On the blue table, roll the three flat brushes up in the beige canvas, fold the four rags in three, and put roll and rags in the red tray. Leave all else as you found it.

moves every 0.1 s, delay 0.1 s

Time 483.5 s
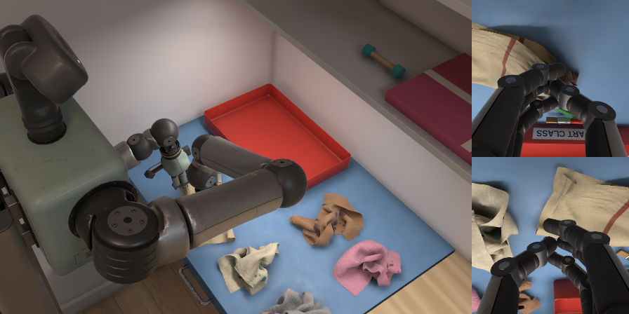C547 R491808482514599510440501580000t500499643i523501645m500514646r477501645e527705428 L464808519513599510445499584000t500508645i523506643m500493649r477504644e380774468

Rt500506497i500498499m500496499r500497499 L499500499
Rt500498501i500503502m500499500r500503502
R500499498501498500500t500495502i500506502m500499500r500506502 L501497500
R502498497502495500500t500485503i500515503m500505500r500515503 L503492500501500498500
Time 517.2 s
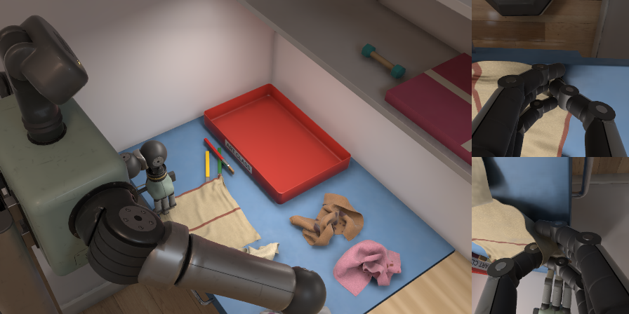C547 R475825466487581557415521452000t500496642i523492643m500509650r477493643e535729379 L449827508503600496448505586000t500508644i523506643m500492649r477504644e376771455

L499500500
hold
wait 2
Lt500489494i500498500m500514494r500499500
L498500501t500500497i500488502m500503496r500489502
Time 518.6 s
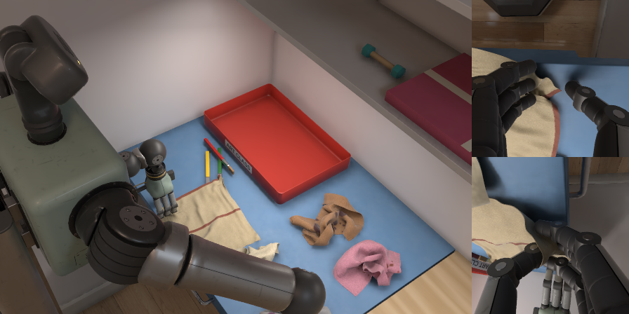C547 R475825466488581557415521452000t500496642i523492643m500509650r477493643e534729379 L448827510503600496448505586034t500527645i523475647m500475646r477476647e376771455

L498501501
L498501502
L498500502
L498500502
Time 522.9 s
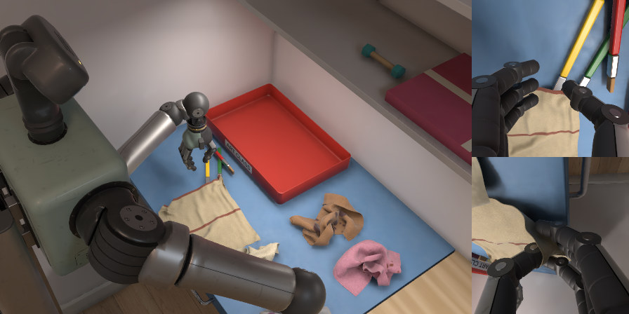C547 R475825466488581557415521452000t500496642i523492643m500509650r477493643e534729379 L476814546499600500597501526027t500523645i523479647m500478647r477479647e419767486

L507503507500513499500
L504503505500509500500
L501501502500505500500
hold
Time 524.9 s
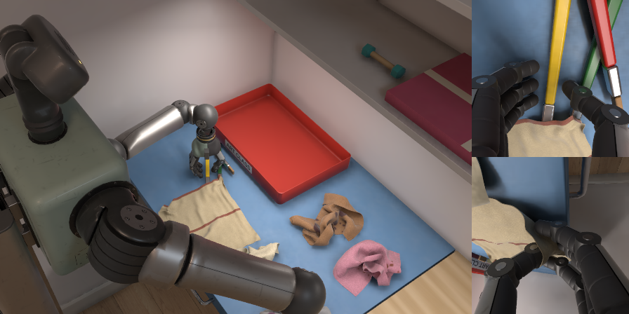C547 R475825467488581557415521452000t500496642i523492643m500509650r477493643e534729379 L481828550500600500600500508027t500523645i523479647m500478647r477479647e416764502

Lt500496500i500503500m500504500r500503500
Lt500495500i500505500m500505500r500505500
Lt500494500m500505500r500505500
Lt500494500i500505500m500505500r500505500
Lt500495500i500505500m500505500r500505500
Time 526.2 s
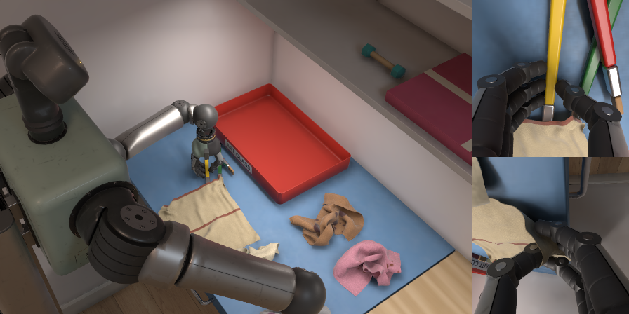C547 R475825467488581557415521452000t500496642i523492643m500509650r477493643e534729379 L481828550500600500600500508009t500514645i523487646m500488647r477488647e416764502

Li500504498
hold
hold
L499500500
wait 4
L499499499
hold
hold
L498498501
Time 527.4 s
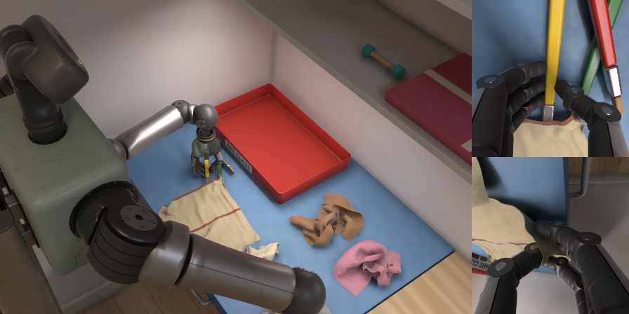C547 R475825467488581557415521452000t500496642i523492643m500509650r477493643e534729379 L481828550500600500600500508009t500514645i523487646m500488647r477488647e416764502

L496498502
L494497503
L491496505
L489496508
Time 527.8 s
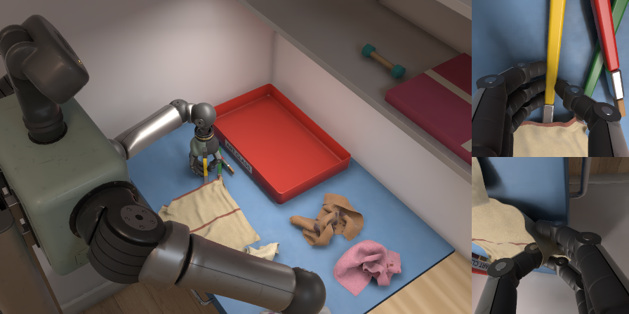C547 R475825467488581557415521452000t500496642i523492643m500509650r477493643e534729379 L479827552500600500600500508009t500514645i523487646m500487647r477488647e416764502

L487497510500499500500
L485497513500498500500
L484497514500498500500
L485497512501498500500
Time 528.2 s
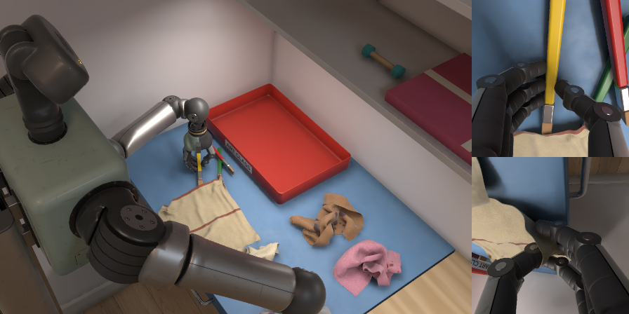C547 R475825467488581557415521452000t500496642i523492643m500509650r477493643e534729379 L473827557500600500599500510009t500514645i523487646m500487647r477488647e415765502

L487497508501498500500
L490494502500497500500
L491490497500495499500
L491486494500494500500
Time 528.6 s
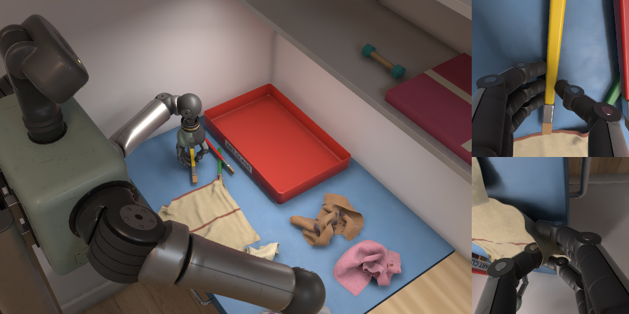C547 R475825467488581557415521452000t500496642i523492643m500509650r477493643e534729379 L468824559500600500599499515009t500514645i523487646m500487647r477488647e415765499

L490483493500495500500e512503477
L492483493500496500500e509502479
L492487494500497501500e505501485
L495493497
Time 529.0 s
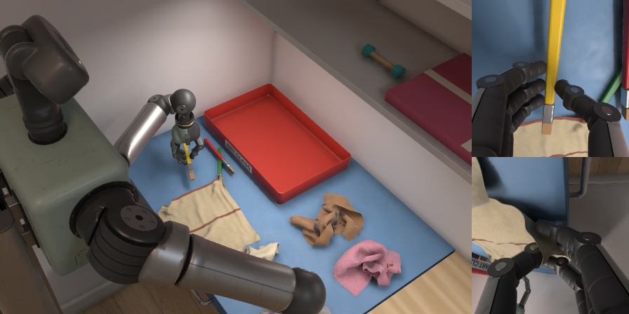C547 R475825466488581557415521452000t500496642i523492643m500509650r477493643e534729379 L465818556500600500598500522009t500514645i523487646m500487647r477487647e420766490

hold
hold
hold
hold
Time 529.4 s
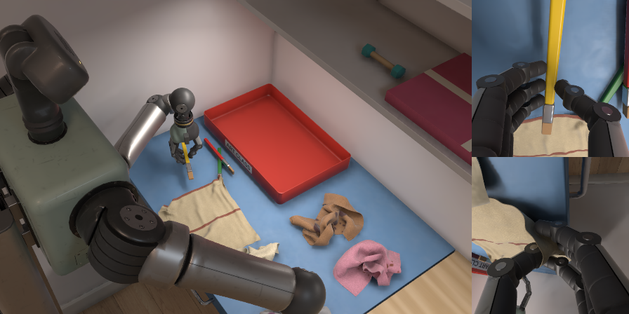C547 R475825467488581557415521452000t500496642i523492643m500509650r477493643e534729379 L464818556500600500598500522009t500514645i523487646m500487647r477488647e420766489

L500498499
hold
L500499499i500503500m500506498r500505498
hold
hold
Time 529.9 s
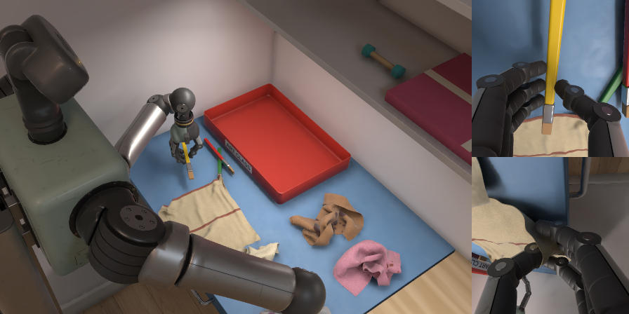C547 R475825467488581557415521452000t500496642i523492643m500509650r477493643e534729379 L464818556500600500598500522009t500514645i523487647m500488647r477488647e420766489

L502499495500496499500
L506499489500493499500
L510499484500490500500t500492497i500505499
L513499481501487500500
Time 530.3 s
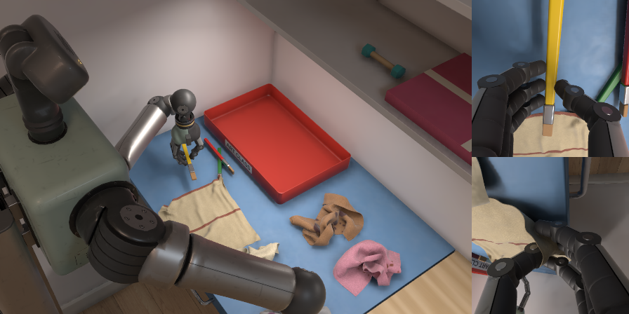C547 R475825467488581557415521452000t500496642i523492643m500509650r477493643e534729379 L467818553500600500596500529009t500514645i523487647m500488647r477488646e420767487

L514499478500486500500
L514499478500487500500
L514499478500490500500
L513500477500494499500
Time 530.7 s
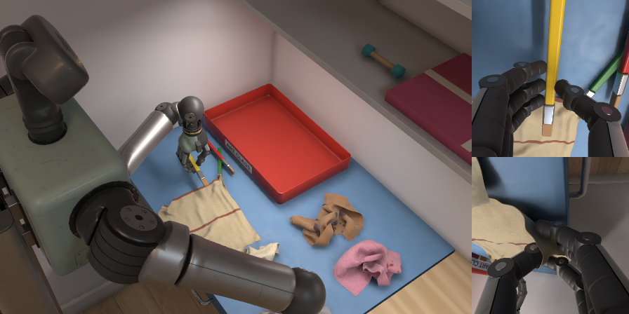C547 R475825466488581557415521452000t500496642i523492643m500509650r477493643e534729379 L473817544500600500588500547009t500514645i523487647m500488647r477488646e419768482

L512500475e495503491
L511500473500499500500e490504491
L509501471e488505491
L508501470e487505491
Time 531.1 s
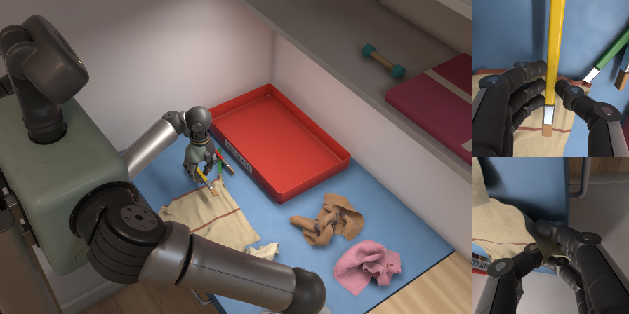C547 R475825466488581557415521452000t500496642i523492643m500509650r477493643e534729379 L479818533500600500586500551009t500514645i523487647m500488647r477488646e415770477

L507501470e488504491
L505501471e488504492
L503502471
L502501472
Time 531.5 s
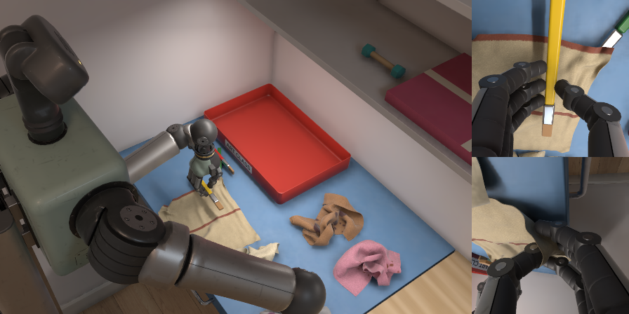C547 R475825466488581557415521452000t500496642i523492643m500509650r477493643e534729379 L482819520500600501586499551009t500514645i523487647m500488647r477488646e409771473

L501501474500499500500
L499502476
L497502477e487502495
L494502476i500505498m500505498r500504499
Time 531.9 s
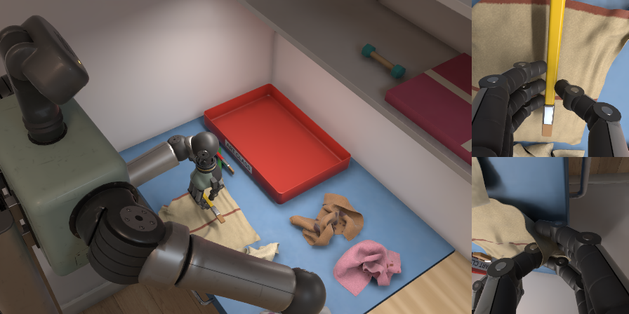C547 R475825466488581557415521452000t500496642i523492643m500509650r477493643e534729379 L483820509500600501586500552009t500514645i523487647m500488647r477488646e405772469

L492503475499501499500
L491504475
L491504478500501500500
L490504482
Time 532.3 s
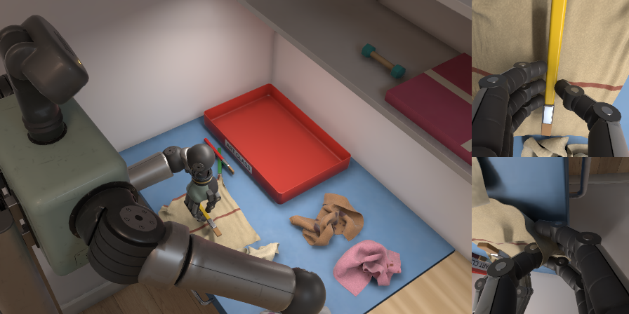C547 R475825466488581557415521452000t500496642i523492643m500509650r477493643e534729379 L480821498501600500586499551009t500514645i523488647m500488647r477487647e399773465

L491504487
L492505491
L494506494
L494506496
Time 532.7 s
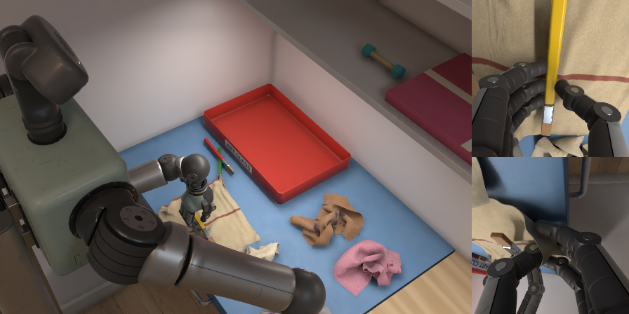C547 R475825466488581557415521452000t500496642i523492643m500509650r477493643e534729379 L477823493501600500586499550009t500514645i523488647m500488647r477487647e394773465

L495507498
L496507498
L497506499
L498504499
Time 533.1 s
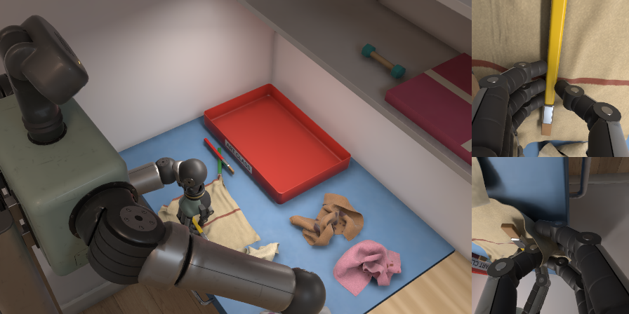C547 R475825466488581557415521452000t500496642i523492643m500509650r477493643e534729379 L476827492501600500586499550009t500514645i523488647m500488647r477487647e392774466

L499502500
hold
hold
hold
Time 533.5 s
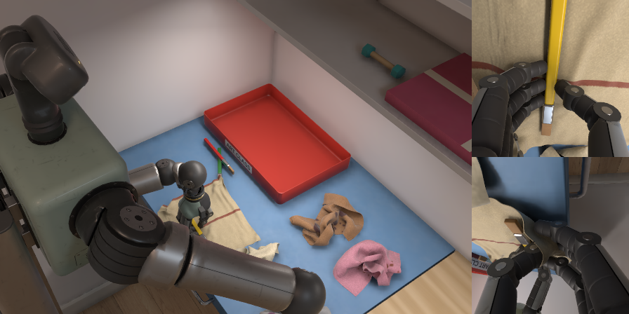C547 R475825466488581557415521452000t500496642i523492643m500509650r477493643e534729379 L476828492501600500586499550009t500514645i523488647m500488647r477487647e392774466

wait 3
L499500500
hold
L499500500
hold
hold
L499500500t500496499i500502499m500503499r500502499
Lt500499500i500500501m500500501r500501500
Lt500501500i500499500m500499500r500499500
hold
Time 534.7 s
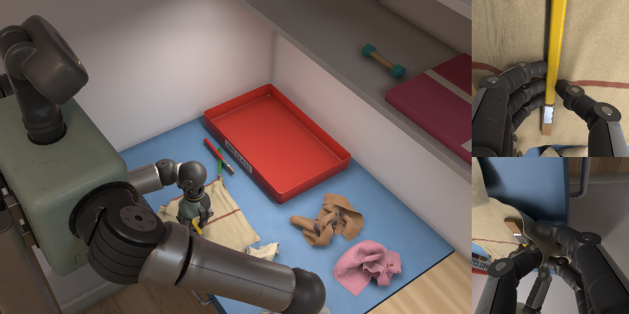C547 R475825466488581557415521452000t500496642i523492643m500509650r477493643e534729379 L476828492501600500586499550010t500515646i523487648m500487647r477487647e392774466

Lt500501499i500499499m500499499r500498500
Li500498500m500498500r500498500
Lt500505500i500495500m500495500r500495500
Lt500509500i500492500m500492500r500493500
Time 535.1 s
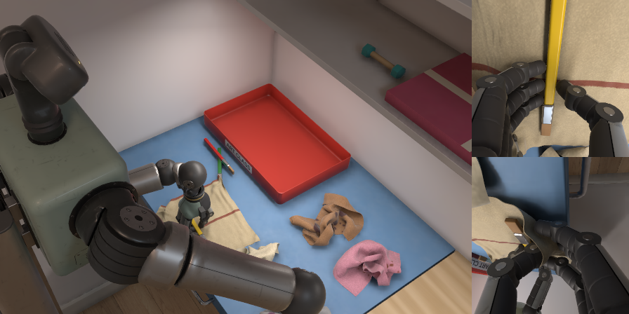C547 R475825466488581557415521452000t500496642i523492643m500509650r477493643e534729379 L476828492501600500586499550014t500517645i523485647m500485647r477484647e392774466

Lt500507500m500494500
Li500496500
hold
hold
hold
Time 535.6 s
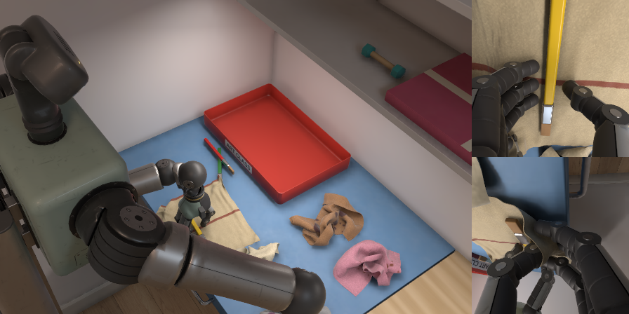C547 R475825466488581557415521452000t500496642i523492643m500509650r477493643e534729379 L476828492501600500586499550027t500524645i523479647m500479647r477479647e392774466

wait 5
L499498500
L499496500
L499493500
L499491500
L499490500
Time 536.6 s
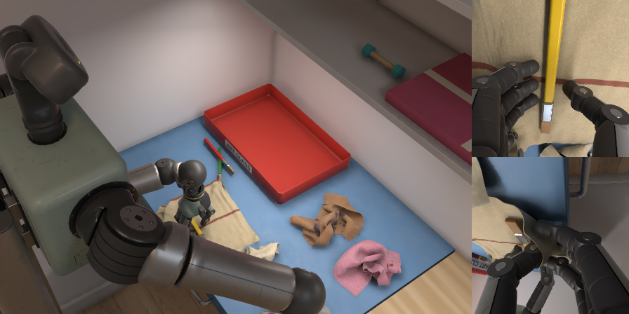C547 R475825466488581557415521452000t500496642i523492643m500509650r477493643e534729379 L476826492501600500586499551027t500524645i523479647m500479647r477479647e393773465

L500490500
L500493500
L499495501
L499496501
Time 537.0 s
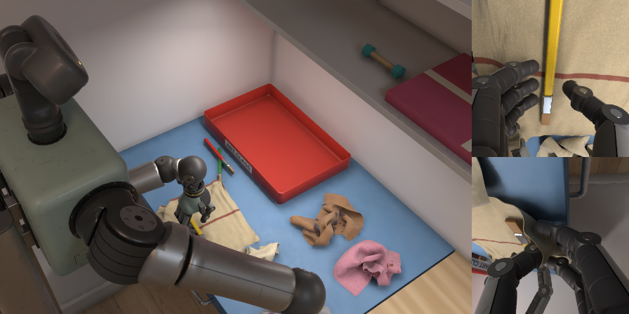C547 R475825466488581557415521452000t500496642i523492643m500509650r477493643e534729379 L476823492501600500586499550027t500524645i523479647m500479647r477479647e394773463

L499498500
hold
hold
L498498506501500499500t500499500i500501500m500501500r500501500
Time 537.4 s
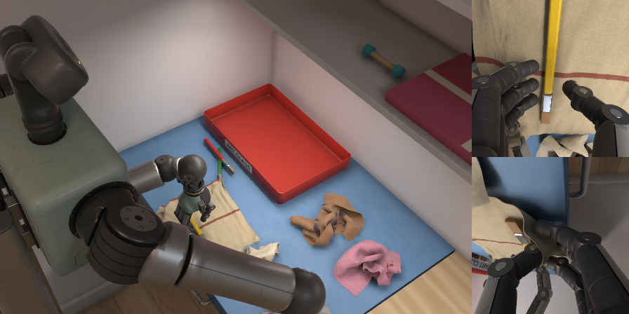C547 R475825466488581557415521452000t500496642i523492643m500509650r477493643e534729379 L476822492501600500586499550027t500524645i523479647m500479647r477479647e394773463

L498495513501499498500t500496499i500503499m500503499r500503499
L497493521502499497500t500499500i500501500m500501500r500501500
L497491527503498496500t500499500
L497491530503498496500
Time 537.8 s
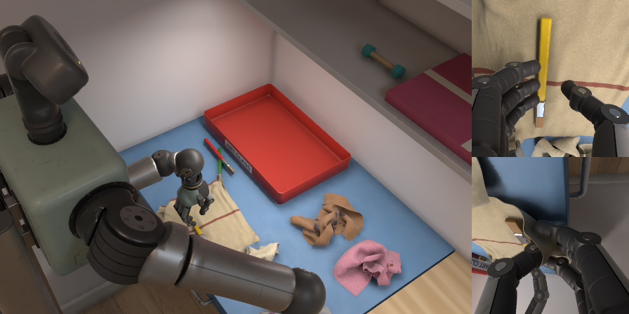C547 R475825466488581557415521452000t500496642i523492643m500509650r477493643e534729379 L475819500505600503585494552024t500522645i523480647m500480647r477480647e393773464

L497492530503498496500
L498493529503498496500
L499495530503498496500
L499496530503498495500
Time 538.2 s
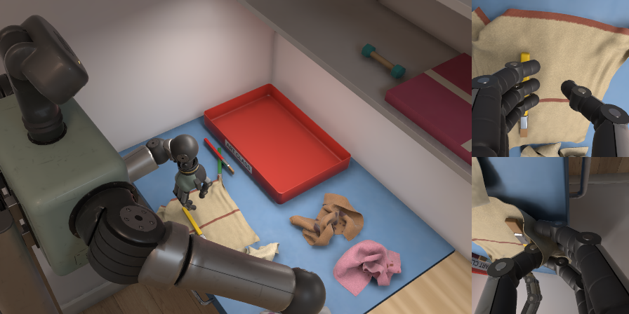C547 R475825466488581557415521452000t500496642i523492643m500509650r477493643e534729379 L474817514510599508583487554024t500522645i523480647m500480647r477480647e394774467

L499497529504498495500
L500498529504499494500
L500498530504499494500
L500498529504499494500
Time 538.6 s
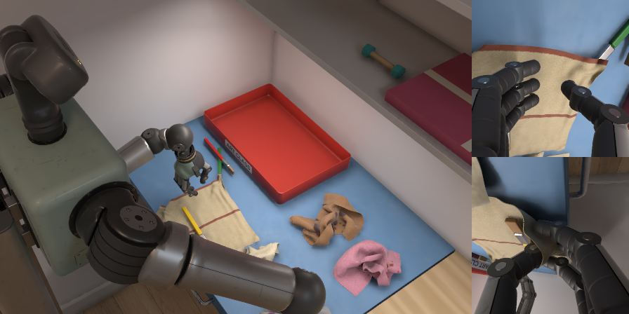C547 R475825466488581557415521452000t500496642i523492643m500509650r477493643e534729379 L475816527518597513581478555024t500522645i523480647m500480647r477480647e393774472

L501499529504499494500
L501499530504499494500
L502498530504499494500
L502498530504499494500
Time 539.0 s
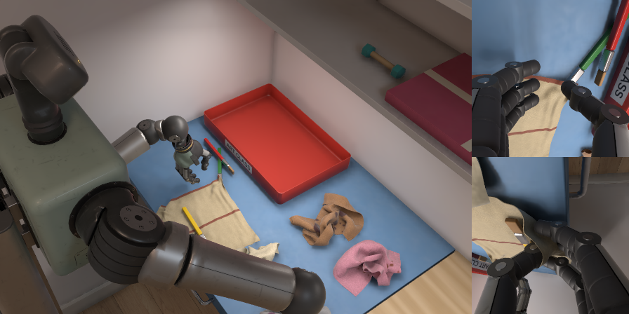C547 R475825466488581557415521452000t500496642i523492643m500509650r477493643e534729379 L476816540526595519578468554024t500522645i523480647m500480647r477480647e390774480

L502499530504499494500
L503499530504499494500
L504499529504499494500e495497519
L505499529504499494500e496497517
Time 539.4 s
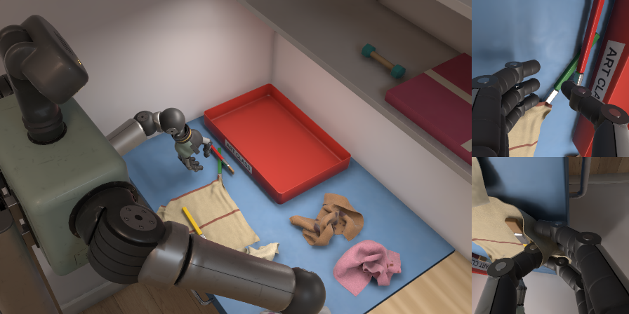C547 R475825467488581557415521452000t500496642i523492643m500509650r477493643e534729379 L477815553533591525574458553024t500522645i523480647m500480647r477480647e388773488

L504499529504499494500
L504499524503500495500
L503499517502500496500
L501499508
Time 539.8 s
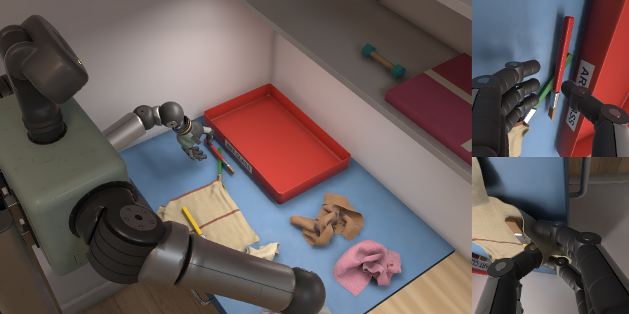C547 R475825467488581557415521452000t500496642i523492643m500509650r477493643e534729379 L479815564540587529570451552024t500522645i523480647m500480647r477480647e386772494

hold
L499499498501500500500
hold
hold
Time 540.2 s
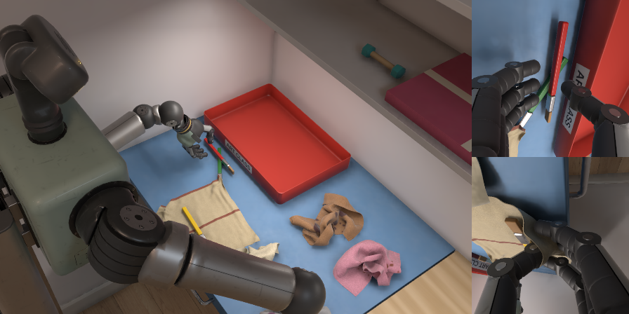C547 R475825466488581557415521452000t500496642i523492643m500509650r477493643e534729379 L479815565540587530570450551024t500522645i523480647m500480647r477480647e386771495

L500499500t500499500i500502500m500502500r500502500
L501500501t500498499i500502499m500502499
L502502502499501501500t500495499i500504499m500504499r500503499
L503503502t500500501i500501500m500501500r500501500e505498509
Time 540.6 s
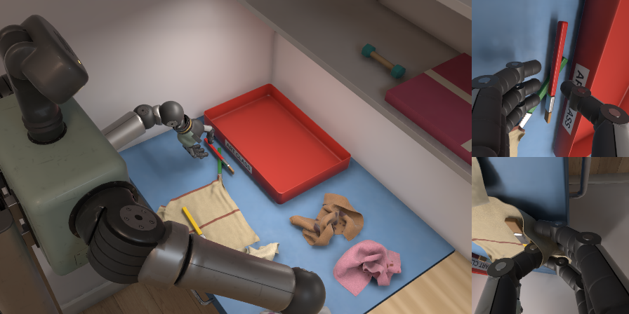C547 R475825467488581557415521452000t500496642i523492643m500509650r477493643e534729379 L480816565539587529570451551021t500520644i523482646m500482646r477482647e387771496

L504502502t500498500i500502500m500501500r500502500e503497511
L503502502499501501500t500501500i500499500m500499500r500499500e504497510
L503502502i500499500m500499500e505497508
L503502502499501501500t500501500r500499500e505498507
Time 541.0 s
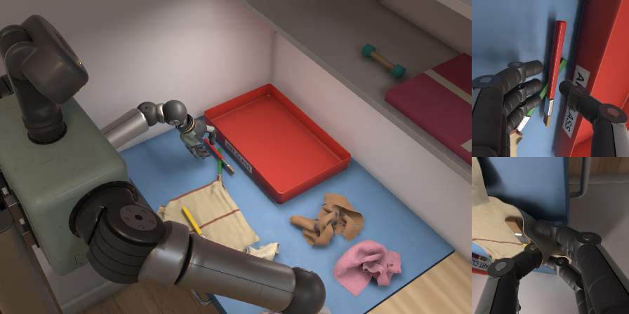C547 R475825467488581557415521452000t500496642i523492643m500509650r477493643e534729379 L482818567539588528572452551020t500520644i523482646m500482646r477482646e388770499

L503503502e506498506
L502503502500501501500
L502502502499502501500
L503502502499502501500
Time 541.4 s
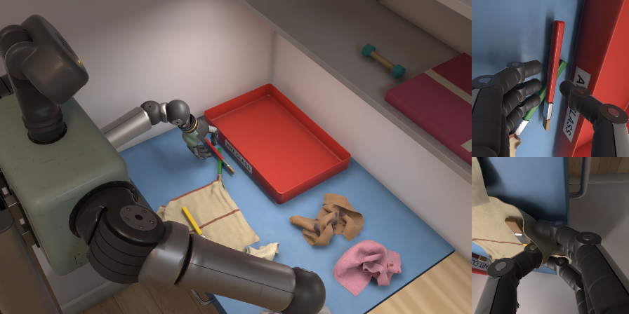C547 R475825467488581557415521452000t500496642i523492643m500509650r477493643e534729379 L483819568538589526573454550021t500520644i523482646m500482646r477482646e390769501

L503503502499501501500
L503503502499501501500
L502503502499502501500
L502503501
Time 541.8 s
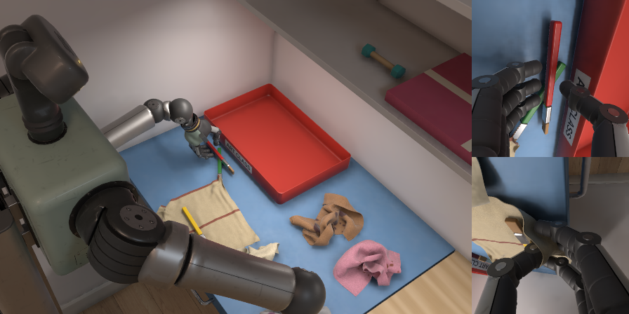C547 R475825467488581557415521452000t500496642i523492643m500509650r477493643e534729379 L485821569537590524575456549021t500520644i523482646m500482646r477482646e393769503

L501504501
L501504501
L501504501
L501504500
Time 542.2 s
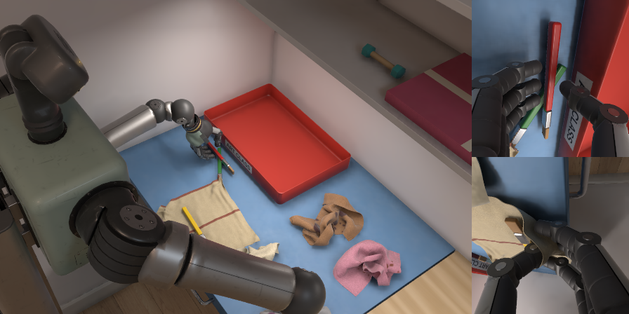C547 R475825467488581557415521452000t500496642i523492643m500509650r477493643e534729379 L485823569537590524575456549021t500520644i523482646m500482646r477482646e393768504

L502504500
L502504501
L501504500
L500504499
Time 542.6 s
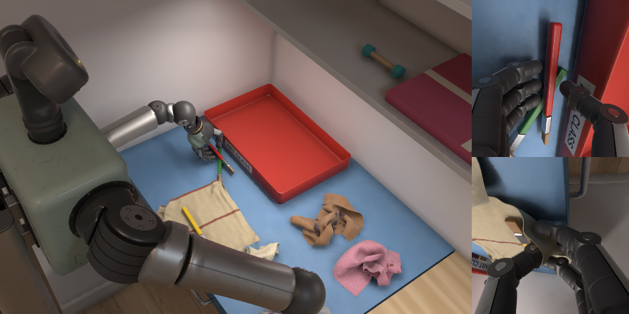C547 R475825467488581557415521452000t500496642i523492643m500509650r477493643e534729379 L486825570537590524575456549021t500520644i523482646m500482646r477482646e393768506

L500503499
L499502500
L499500500
hold
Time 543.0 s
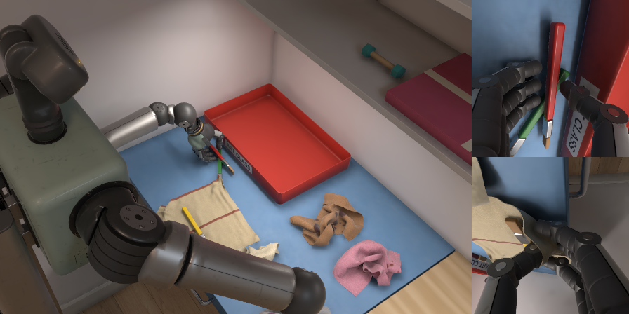C547 R475825467488581557415521452000t500496642i523492643m500509650r477493643e534729379 L486827570537590524575456549021t500520644i523482646m500482646r477482646e393767506

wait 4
L500499498
hold
hold
hold
L498499499499500502500
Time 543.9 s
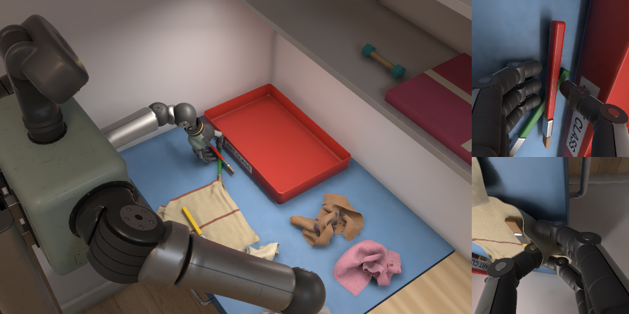C547 R475825467488581557415521452000t500496642i523492643m500509650r477493643e534729379 L487827570537590524575456549021t500520644i523482646m500482646r477482646e393767506

L497499499498500503500
L497499498498500504500
L496499497497500506500
L496498497496499506500
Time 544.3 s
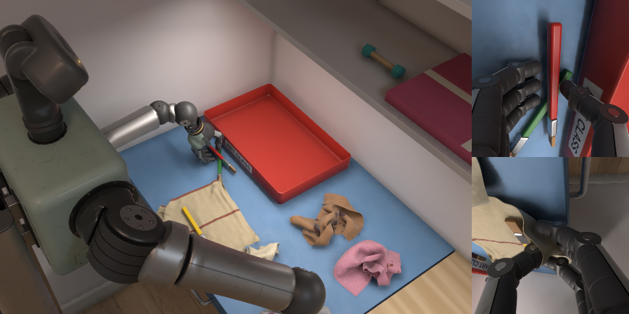C547 R475825467488581557415521452000t500496642i523492643m500509650r477493643e534729379 L485827569532592521578462550021t500520644i523482646m500482646r477482646e396767507

L495499497496499506500
L494499497496500507500
L495499497496500507500
L495500497496500506500
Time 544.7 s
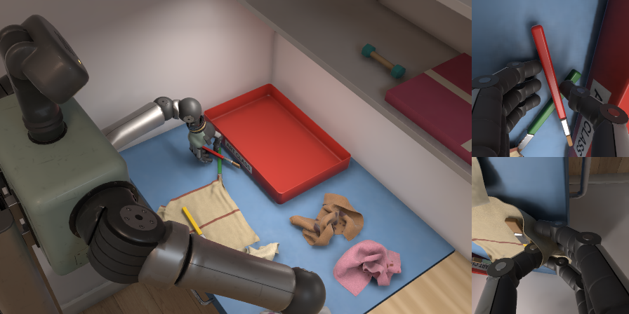C547 R475825467488581557415521452000t500496642i523492643m500509650r477493643e534729379 L483827568523596515580473553021t500520644i523481646m500482646r477482646e402766507

L495500497497500506500
L495500496497500505500
L496499497498500504500
hold
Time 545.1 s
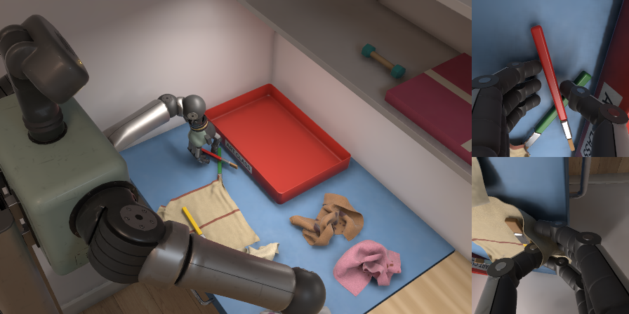C547 R475825467488581557415521452000t500496642i523492643m500509650r477493643e534729379 L481827567515598510582482554021t500520644i523481646m500482646r477482646e406765507

hold
hold
L500496500
L500493500
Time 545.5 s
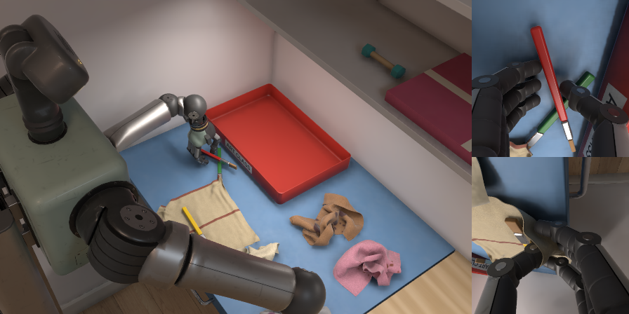C547 R475825467488581557415521452000t500496642i523492643m500509650r477493643e534729379 L481827567514599510583483554021t500520644i523481646m500482646r477482646e407765507

L500491500
L501491500
L501493499499497500500
L500496497499493501500
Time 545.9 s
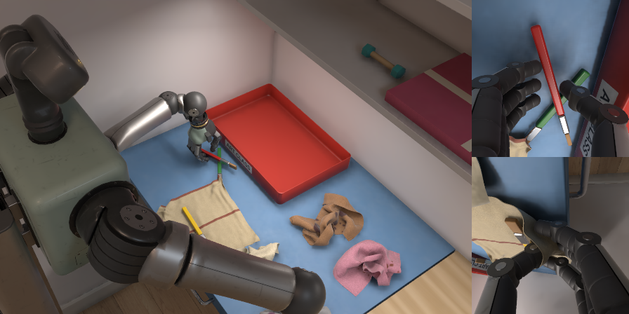C547 R475825467488581557415521452000t500496642i523492643m500509650r477493643e534729379 L481824567514598510582483554021t500520644i523481646m500482646r477482646e409765506

L501498494499490501500
L502498491499489501500
L503498489499489501500
L503499488500490501500
